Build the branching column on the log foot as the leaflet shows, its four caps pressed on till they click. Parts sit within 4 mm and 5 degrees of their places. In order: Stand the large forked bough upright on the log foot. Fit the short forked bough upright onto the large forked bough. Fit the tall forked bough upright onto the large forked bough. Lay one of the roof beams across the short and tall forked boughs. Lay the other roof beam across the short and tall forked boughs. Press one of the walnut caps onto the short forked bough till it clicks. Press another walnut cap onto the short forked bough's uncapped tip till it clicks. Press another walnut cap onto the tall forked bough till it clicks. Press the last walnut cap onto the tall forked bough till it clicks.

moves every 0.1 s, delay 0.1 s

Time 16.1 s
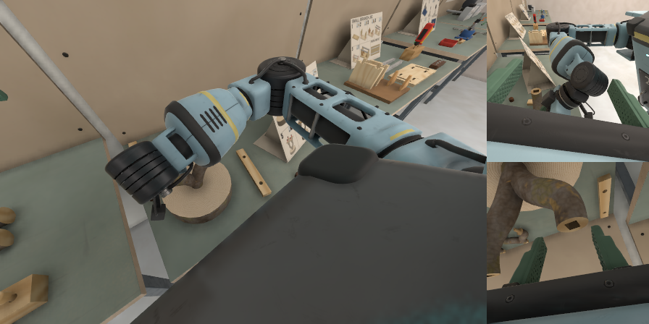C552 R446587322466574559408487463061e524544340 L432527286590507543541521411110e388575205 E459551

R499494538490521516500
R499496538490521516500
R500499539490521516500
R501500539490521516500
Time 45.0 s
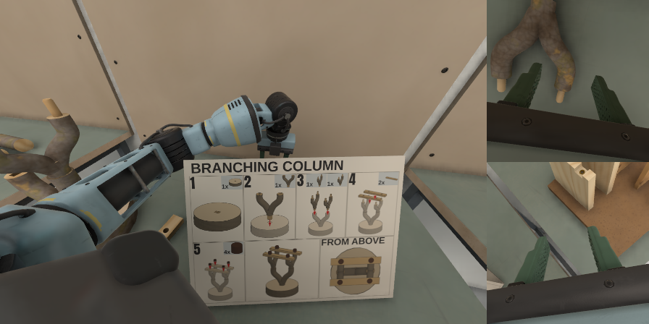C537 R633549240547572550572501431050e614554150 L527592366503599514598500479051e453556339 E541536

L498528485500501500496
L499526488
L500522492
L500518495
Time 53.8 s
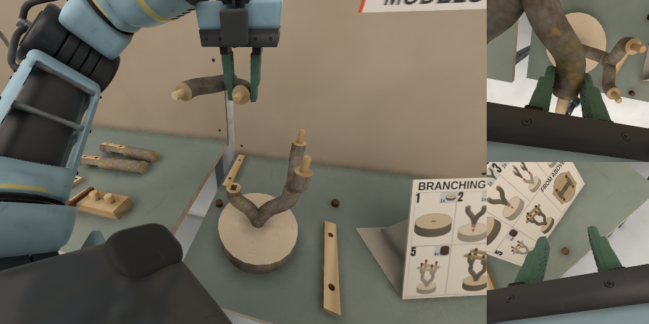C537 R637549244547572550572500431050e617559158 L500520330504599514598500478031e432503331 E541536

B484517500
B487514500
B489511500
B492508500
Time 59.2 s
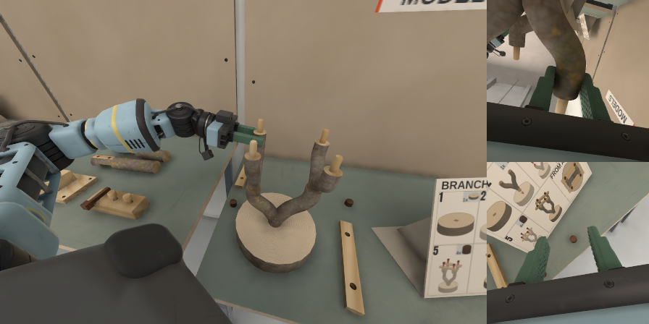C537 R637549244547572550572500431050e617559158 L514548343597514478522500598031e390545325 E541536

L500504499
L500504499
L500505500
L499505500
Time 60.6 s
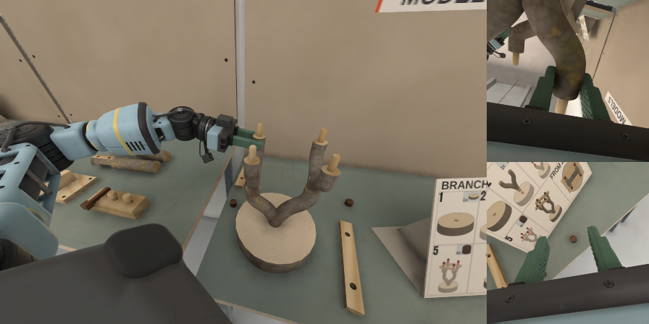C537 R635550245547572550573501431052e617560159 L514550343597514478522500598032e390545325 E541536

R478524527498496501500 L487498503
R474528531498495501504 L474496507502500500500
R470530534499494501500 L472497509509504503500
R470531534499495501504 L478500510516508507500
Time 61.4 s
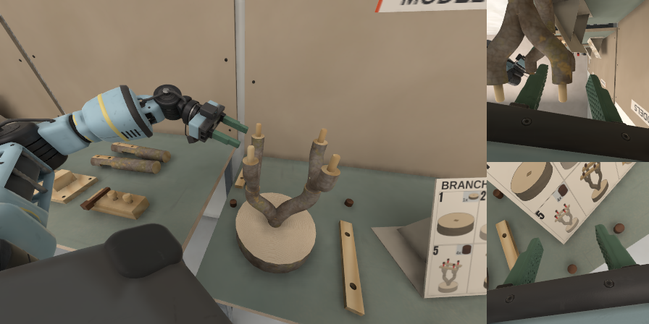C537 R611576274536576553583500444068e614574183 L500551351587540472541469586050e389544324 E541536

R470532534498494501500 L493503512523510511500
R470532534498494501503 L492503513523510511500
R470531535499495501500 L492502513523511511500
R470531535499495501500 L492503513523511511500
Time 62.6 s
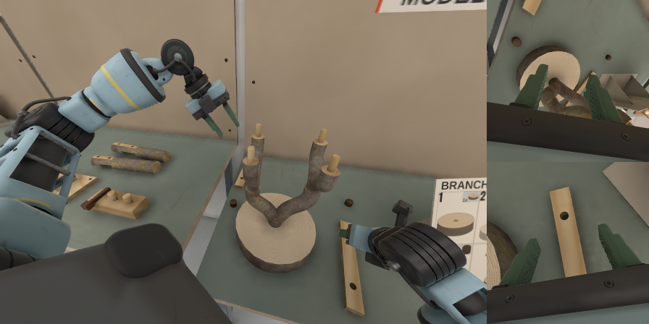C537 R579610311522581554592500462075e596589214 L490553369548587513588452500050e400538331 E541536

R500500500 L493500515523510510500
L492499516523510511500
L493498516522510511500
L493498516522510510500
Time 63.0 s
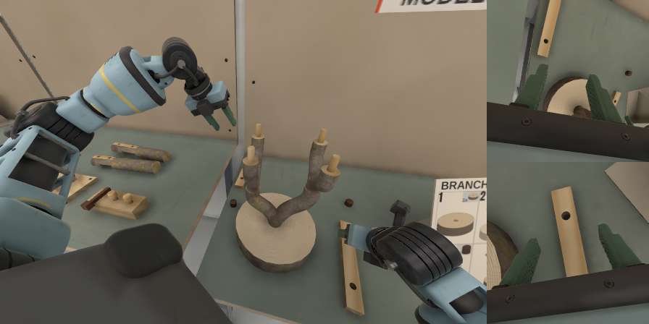C537 R579610311522581554592500462075e596589214 L487553376538585537592471472050e400538331 E541536

L494498515522510510500
L494498513520509509500
L495498511517508508500
L496498508513506506500
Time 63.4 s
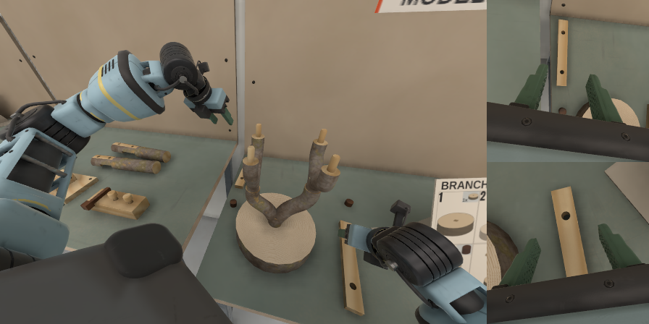C537 R579610311522581554592500462075e596589214 L484552382533576556589495454050e397539330 E541536

L498499504507503503500
hold
hold
hold
R497512495500500500483
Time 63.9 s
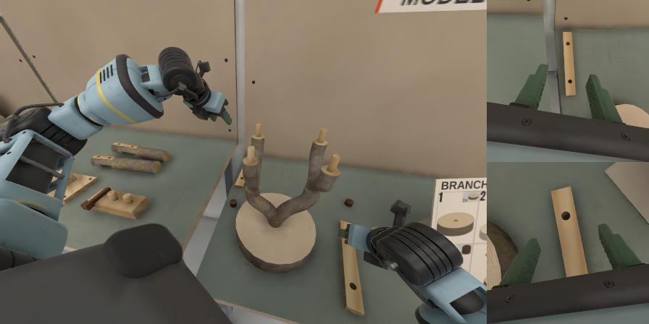C537 R579610311522581554592500462075e596589214 L484551383533573560588500452050e397539329 E541536

R494524490500500500475
R495528490
R497525493
R498522496
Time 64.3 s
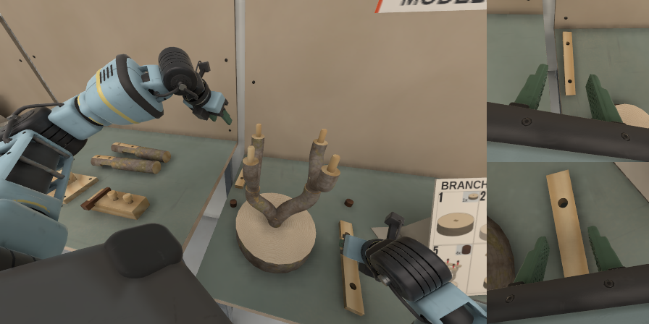C537 R578619308522581554592500462050e595595209 L484551383533573560588500452050e397539329 E541536

R498519498
R499511499
hold
hold
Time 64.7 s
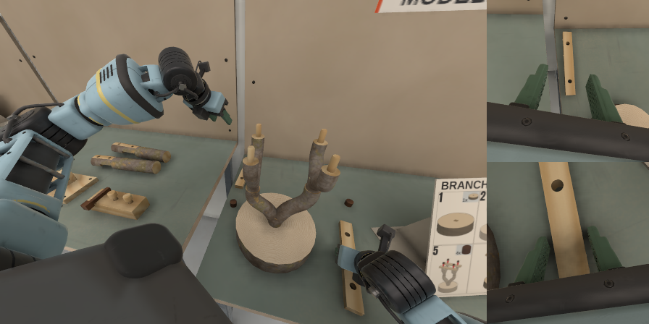C537 R577626307522581554592500461050e594597207 L484551383533573560588500452050e397539329 E541536

R500500500500500500460
R500500500500500499460
R500500500500500500460
R500499500500500500464
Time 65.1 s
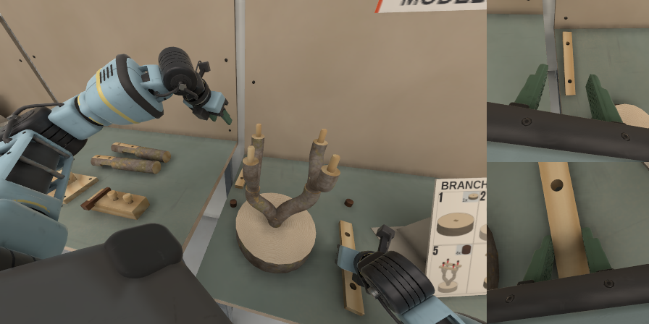C537 R577626307523581554592500461036e594597207 L484551383533573560588500452050e397539329 E541536

hold
hold
R499485500500499500500
R499468499500496500500
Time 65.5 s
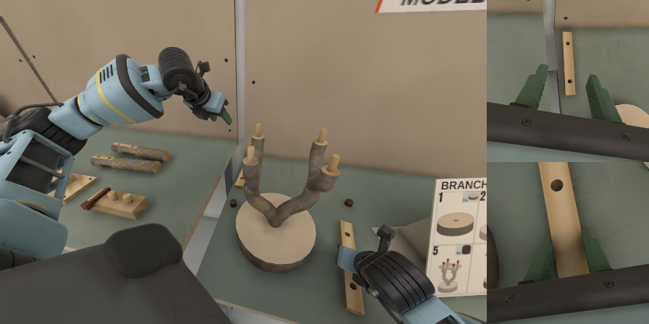C537 R577623307522581554593500462035e594596208 L484552383533573560588500452050e396539329 E541536

R499455497500490500500
R497449495500484500500
R496444494500481501500
R496442494500480501500
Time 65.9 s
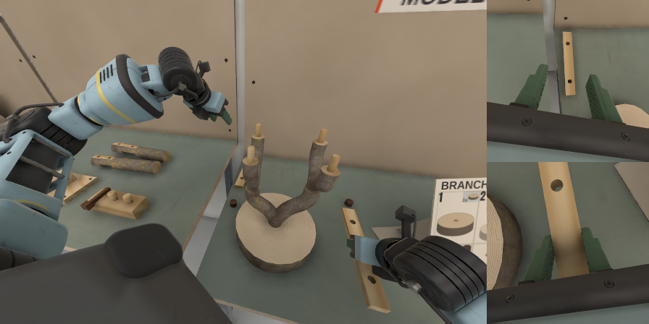C537 R576601305510581558598500482035e601586208 L484551383533573560588500452050e397539329 E541536

R496441494500479500500
R495441494500479500500
R494442494500479500500
R493442495500479501500
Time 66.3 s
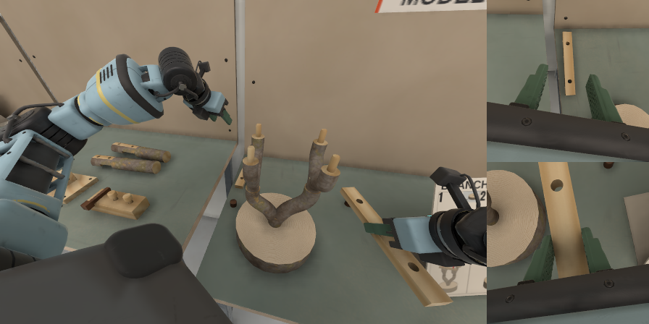C537 R573576302492581559599500514035e607573211 L484551383533573560588500452050e397539329 E541536

R491442496500478501500
R489442497500478500500
R485443501500478500500
R480445505500477500500
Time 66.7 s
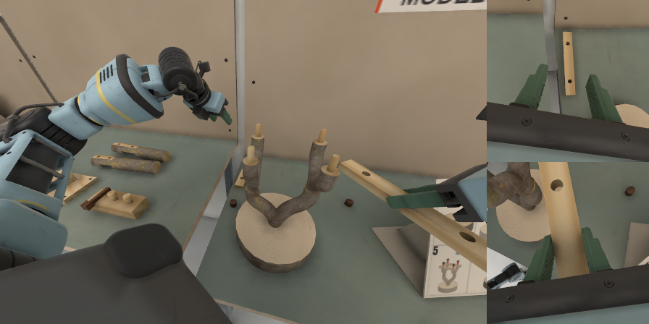C537 R568550301472581552588500547035e607557219 L484551383533573560588500452050e396539329 E541536

R471451509500475500500
R463458513500475500500e479461529
R454469515501475500500e475463529
R448479514501475501500 Le500497499
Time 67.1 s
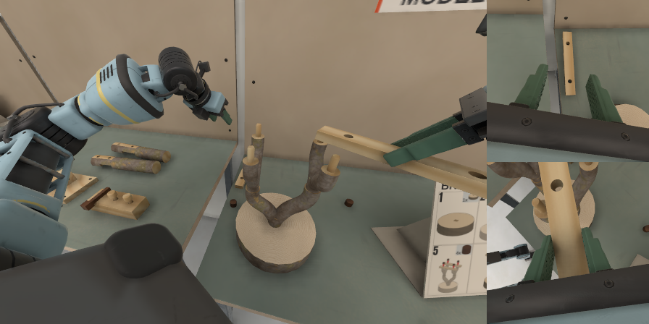C537 R552532306455581538564500577035e597540232 L484551383533573560588500452050e397539329 E541536

R444489513500475501500
R443496512500476500500
R448500510501478500500
R456502507501482500500e471488516 Le501500500
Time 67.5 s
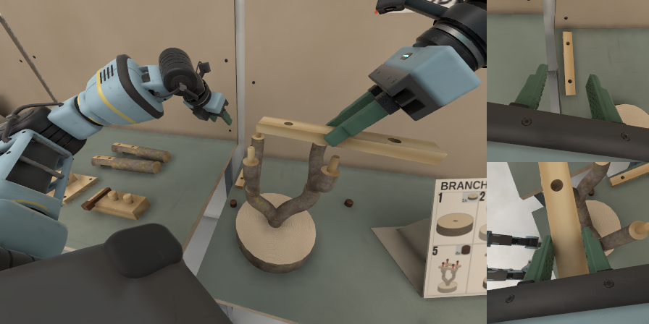C537 R529529311444580519532500595035e581534245 L484552383533573560588500452050e397539329 E541536

R473507504500489500500e484494508
R489512502500495500500e496502503
R497510501
R499506500
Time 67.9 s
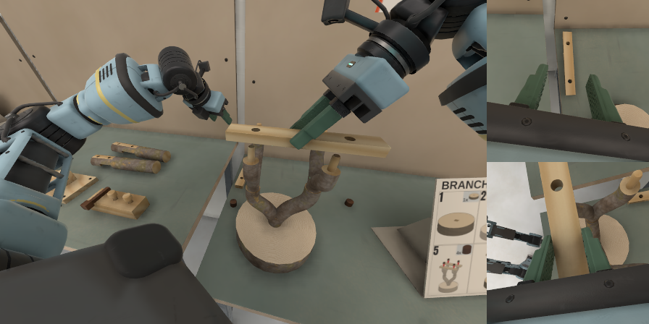C537 R521533312442580513521500598035e577533247 L484551383533573560588500452050e396539329 E541536

hold
R500501500500500500500 L500500500
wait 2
R499501501
R498502501501499500500
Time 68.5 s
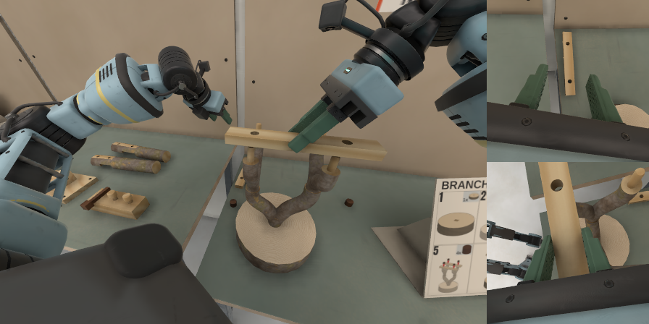C537 R520533312442580513521500598035e578534247 L484551383533573560588500452050e396539329 E541536

R498504502
R498504502
R498504502
R498504501
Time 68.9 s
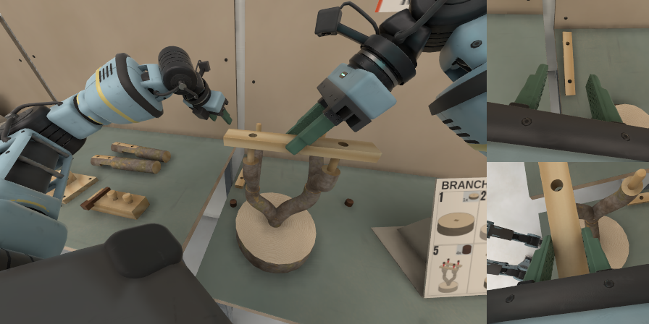C537 R520535313442580513520499598035e577535248 L484551383533573560588500452050e396539329 E541536

R499505500
R500505500
R501505500
R500505500
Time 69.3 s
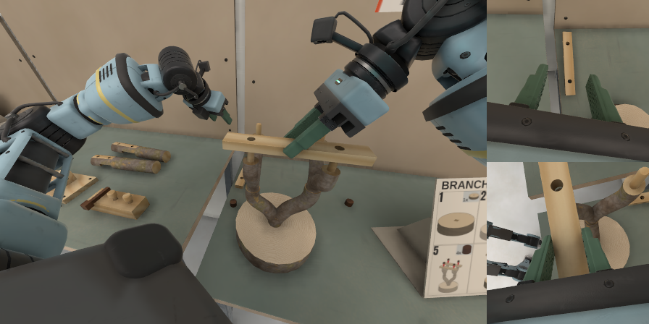C537 R519537313442580513521499598035e578536247 L484551383533573560588500452050e396539329 E541536

R500505500
R500505500
R500505500
R500505500
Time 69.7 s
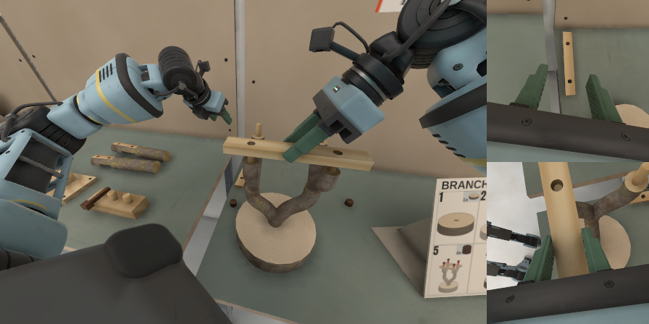C537 R519540313442580513521499598035e578538247 L484551383533573560588500452050e396539329 E541536

R500505500
R500505500
R500505500
R500505500
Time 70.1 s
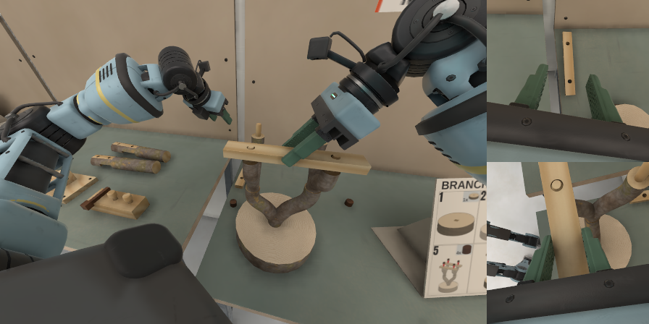C537 R519542313442580513521499598035e579540247 L484551383533573560588500452050e396539329 E541536

R500505500
R500505500
R500505500
R500505500
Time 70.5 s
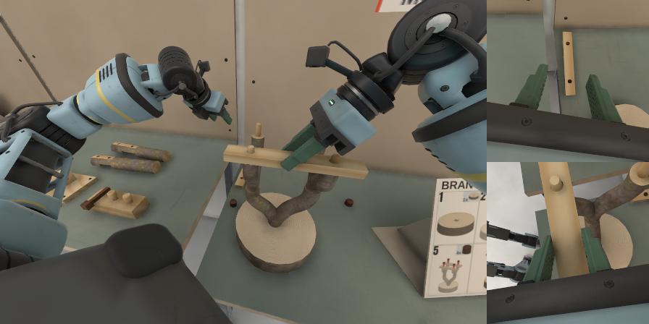C537 R519544313442580513521499598035e579541247 L484551383533573560588500452050e396539329 E541536

R500505500
R500500501
hold
hold
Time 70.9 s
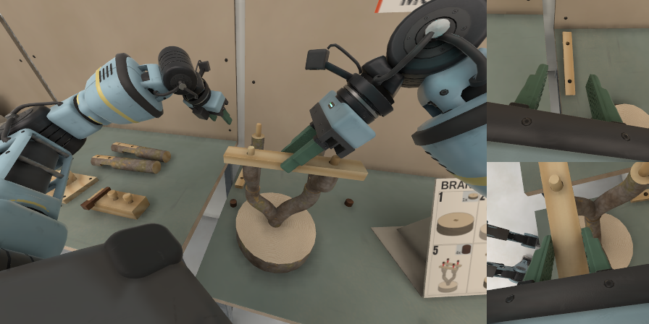C537 R519544313442580513521499598035e579541247 L484551383533573560588500452050e396539329 E541536

hold
hold
hold
R500500500500499500519 L502505501501506503500
R501498500 L505510503502513506504
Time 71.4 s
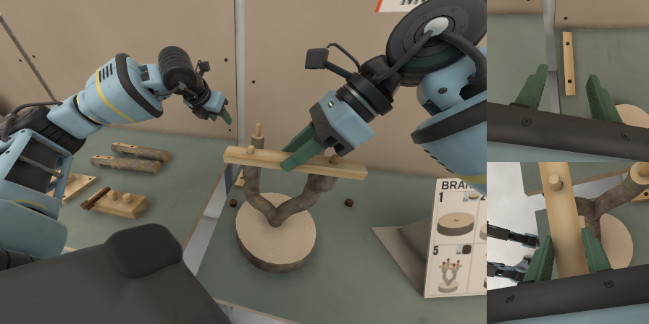C537 R519544313442580513520499598038e579541247 L484552383534573559586502449050e396539329 E541536

R505486499501500500500 L507515504503519508500
R513475497501503500500 L507517505504523510500
R527477493501511500500 L508518504504525511500
R540486489501520501500 L508519504504525510505
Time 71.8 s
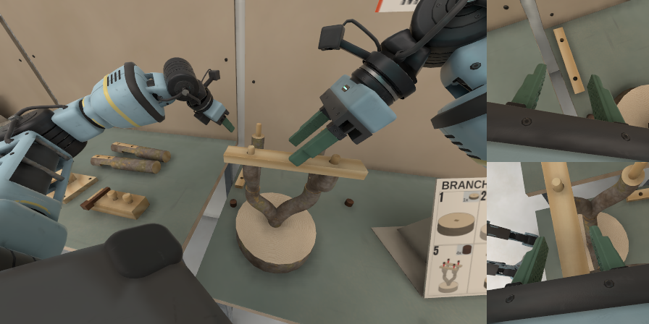C537 R525536312443580518527498596054e583537244 L487559385541576551563517424054e397540329 E541536

R547495486501525502500 L509519504505525510500
R548500485502527502500 L508519504505525511500
R547504483502528501500 L508519504505525511500
R547507482501528501500 L507520504504525511505
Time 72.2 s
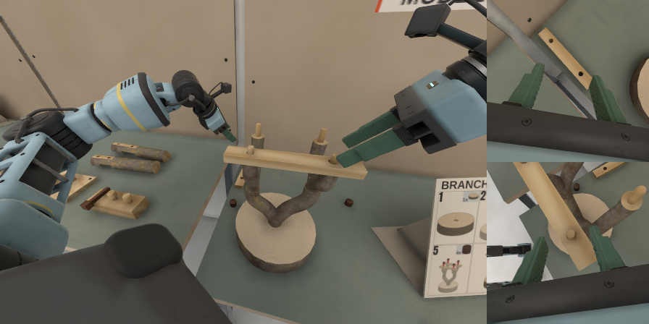C537 R546536305454578541563496578054e600541229 L491568387546579540527530409059e399542331 E541536

R546509480501527501500 L507519504504525511500
R546510479502527501500 L507520505505525511500e512499507
R546511479502528501500 L506520504505526511500e514498508
R547512478501528502500 L506519504504526511505
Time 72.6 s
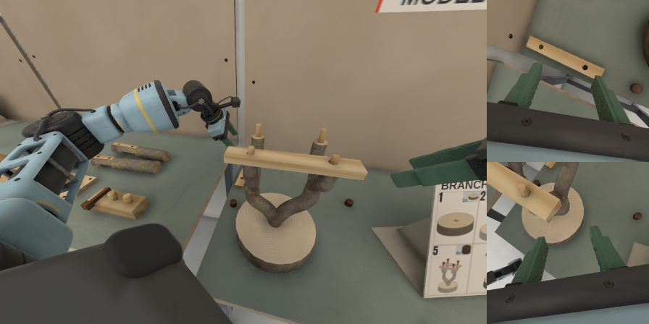C537 R566541296474576559590496544054e612546210 L494577389545585528485538409064e404542334 E541536

R546512478501528502500 L506519504504525511500
R546511477502528501500 L506519505505525511500
R546512476502527501500 L505519505505525512500
R547513476501527501500 L505520505505525512504
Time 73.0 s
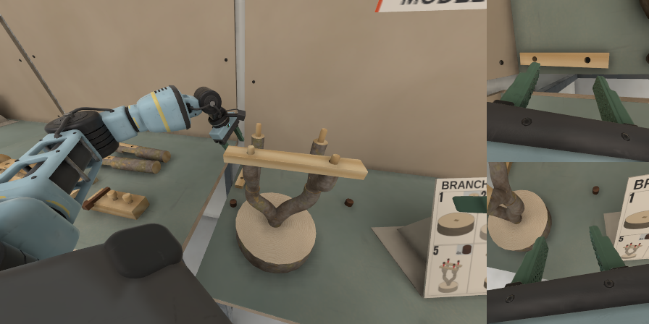C537 R587546285499574567600498503054e618549193 L496585391538591518446538425069e412543337 E541536

R544512477501526501500 L506520505504525511500
R540511479501525501500 L505519505504525511503
R533508482501520500500 L504519506505525511500
R525507486500515500500 L504519506505525511500e521500505
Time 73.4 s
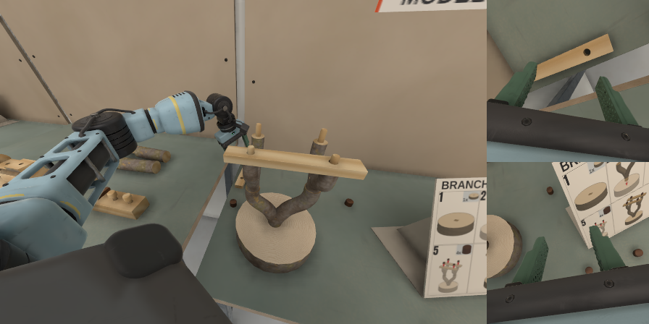C537 R604550276523573565595500467054e619551181 L499594393528595512417530454076e422545340 E541536

R515504492500509500500 L504520506504525511500
L504519506504525511500
L503520507505525511500
L503519507505525511500
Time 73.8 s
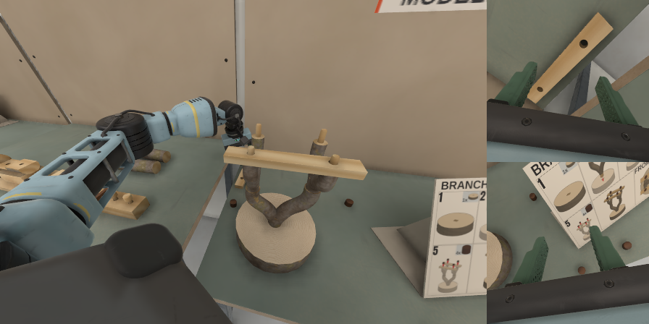C537 R608551274528573563592500460054e619551179 L501603396516598510402517491076e432546342 E541536

L502518506504523511500
L501515506504520509500
L500512505503516507500
L499510504502511505500
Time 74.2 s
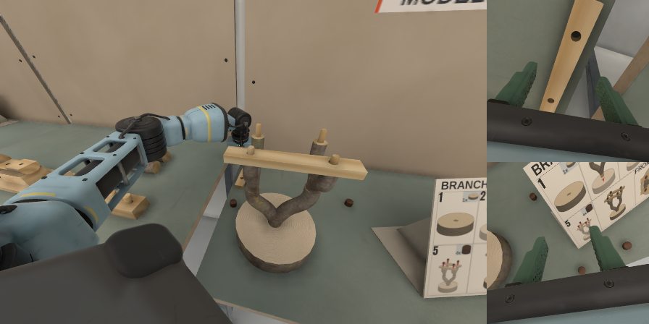C537 R608551274528573563592500460054e619551179 L501609399505599512403503522076e439548343 E541536

L500505502501506503500
hold
hold
L500500500
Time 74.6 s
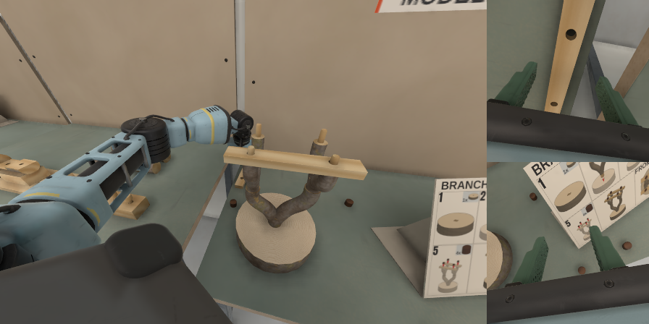C537 R608551274528573563592500460054e619551179 L501611399503599513404500528076e440549343 E541536

L501502502501500499483
L504511510
L508520519501500500481
L509524520
L507524516501500499500
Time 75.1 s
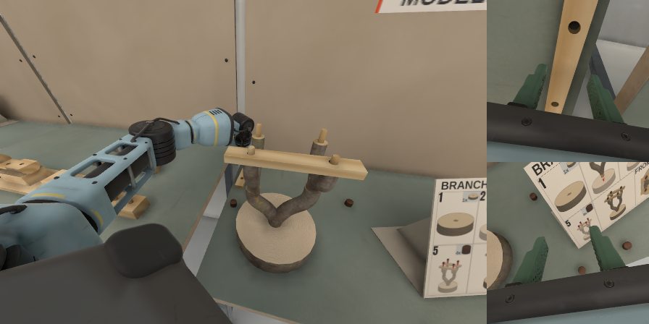C537 R608551274528573563592500460054e619551179 L504617405504599514404500528051e449553342 E541536

L504522510
L502519506
L501512503
hold
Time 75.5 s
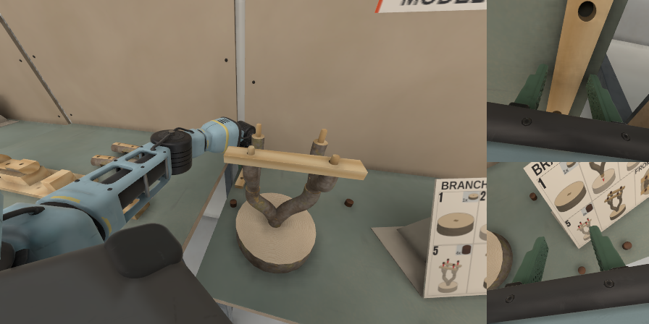C537 R608551274528573563592500460054e619551179 L505626409505599514404501528051e456557341 E541536

hold
L500500500500500500460
L501500500500500500460
L501500500500500500460
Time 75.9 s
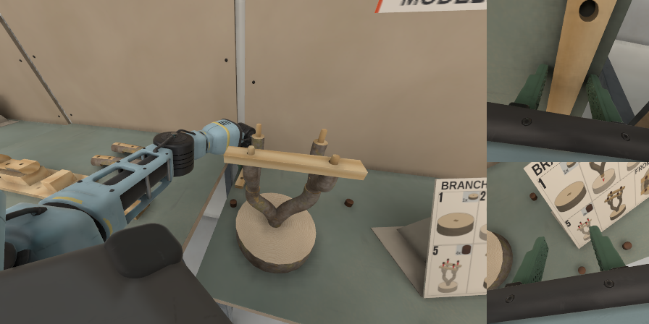C537 R608551274528573563592500460054e619551179 L505626409505599515404501528041e456557341 E541536

L500500500500500500464
hold
hold
L499487499
L498474497
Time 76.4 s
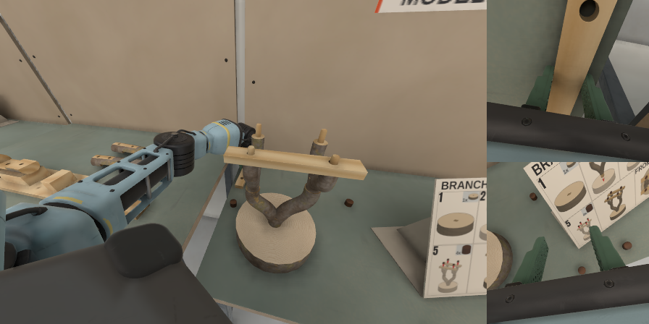C537 R608551274528573563592500460054e619551179 L505624408505599515404501528035e455556341 E541536

L491466490
L485464483
L481462479
L480461477e460478499
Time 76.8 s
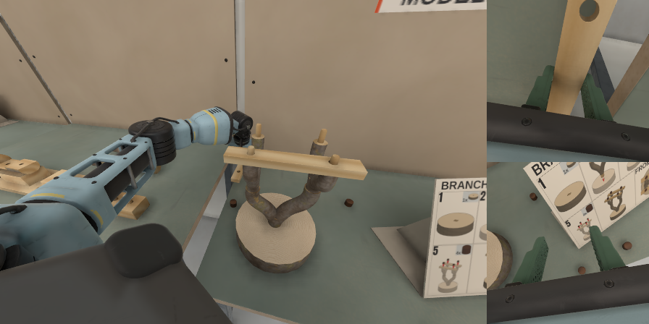C537 R608551274528573563592500460054e619551179 L500609402505599515404501528035e439548343 E541536

L481463478
L483467479
L486473483
L489479488
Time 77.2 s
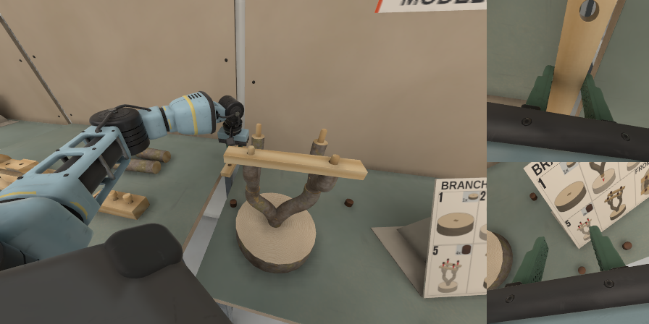C537 R608551274528573563592500460054e619551179 L492594393505599515404501528035e426541341 E541536

L494488493
hold
hold
hold
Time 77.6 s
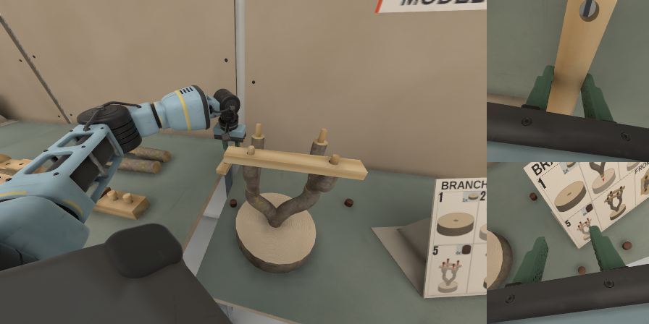C537 R608551274528573563592500460054e619551179 L490591392505599515404501528035e424541340 E541536

L500499500
R500494499e499501504 L500493500e501501500
R499485499e498498506 L501485500e502500500
R500478500e497492507 L501478500e503496499
R500474500e496486507 L500473500e503491499
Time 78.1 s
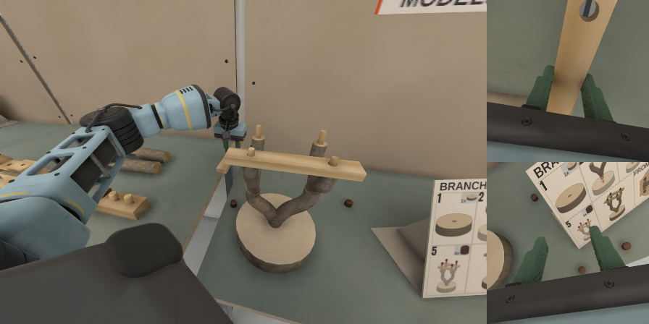C537 R608550275528572563592500460054e619553182 L491590392505599515404501528035e425543341 E541536

R500475500e496484505 L499474500e503488498
R500476500e497483504 L500476500e503487498
R500480500e497485502 L500480500e503489498
R501489500e496489499 L500488500e503491498
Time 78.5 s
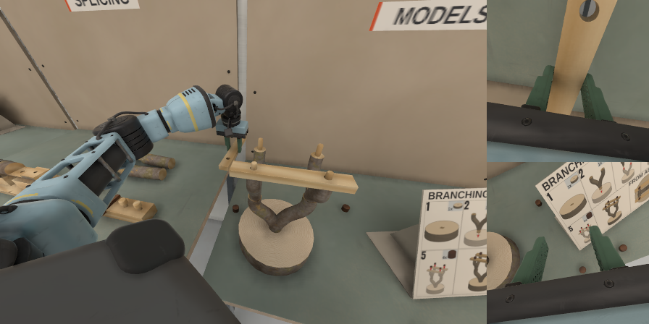C537 R610549277528573563592500460054e619555186 L493588394505599515404501528035e428548342 E541536

R501497501 L500498500e501497498
R500501501
hold
hold
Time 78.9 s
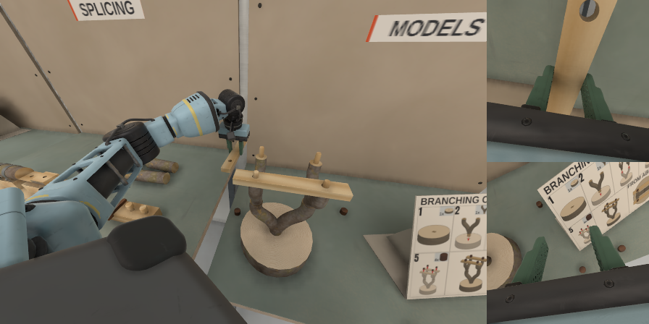C537 R611552278528573563592500460054e620559187 L494592395505599514404501528035e430552343 E541536

hold
L500487500
R500500500 L500475500
L500472500
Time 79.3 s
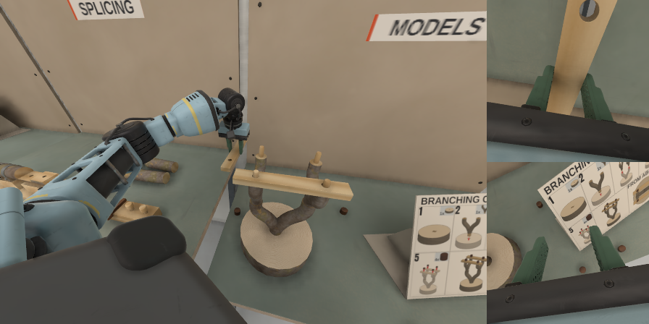C537 R611552278528573563592500460054e620559187 L494588396505599515404501528035e430550343 E541536

L500477500
L500487500
hold
hold
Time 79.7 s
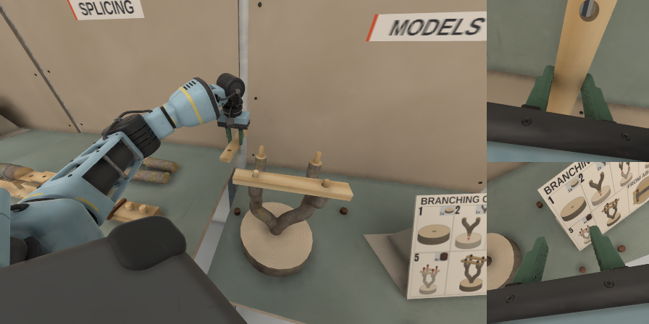C537 R611552278528573563592500460054e620559187 L494580396505599515404501528035e431548344 E541536

R500500500 L500501500
R500506500e500509503 L500507500e502508501
R501516500499500501500e500519505 L500515500499500501500e502519502
R500523501e501525505 L500523500e502526502
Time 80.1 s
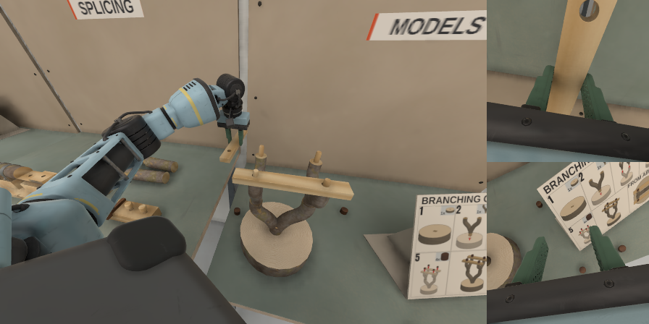C537 R611553277527573562592500460054e619560187 L493581395504599514404500528035e431549343 E541536

R500525501e501526502 L501525500e500526502
R500522500e501524501 L500521500e499524502
R500519499e501522502 L500518500e499522502
R500517499e502520502 L500517500e499521502
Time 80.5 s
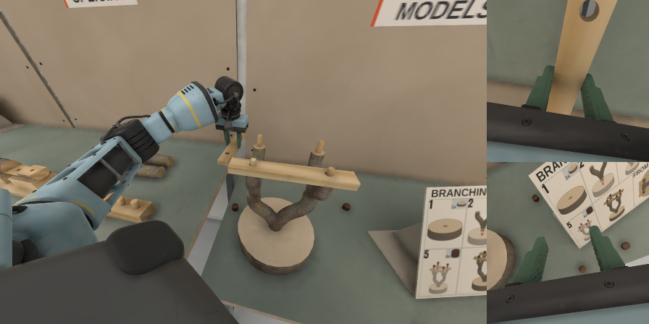C537 R609554276527573562592500460054e618562186 L492582393504599514404500528035e429551342 E541536

R500514500e502519504 L500514500e500521502
R500506500501500499500e501513505 L500506500501500499500e500516501
hold
hold
